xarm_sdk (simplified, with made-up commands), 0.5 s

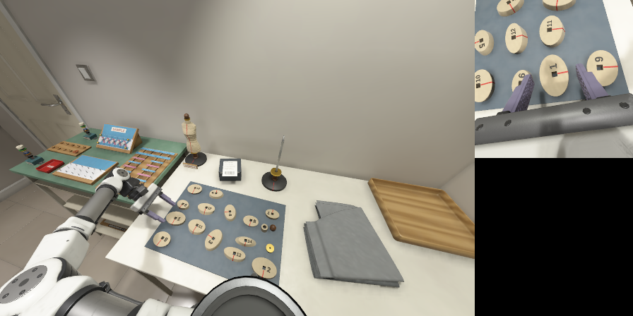R 563 355 68, -6 -70 -71, -100 9 0, 68. Base. Head 9 40. Camera 254 13 662, 75 12 -65, 15 -99 0
arm.set_servo_cartesian([562.5, 355.2, 68.5, 180.0, -45.0, -95.1])
arm.set_gripper_position(524)
base.move(0.0, 0.0, 0.0)
head.move(8.9, 40.2)

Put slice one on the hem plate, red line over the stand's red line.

arm.set_servo_cartesian([565.5, 335.6, 33.0, 180.1, -45.0, -95.2])
base.move(-0.1, 0.2, 0.0)
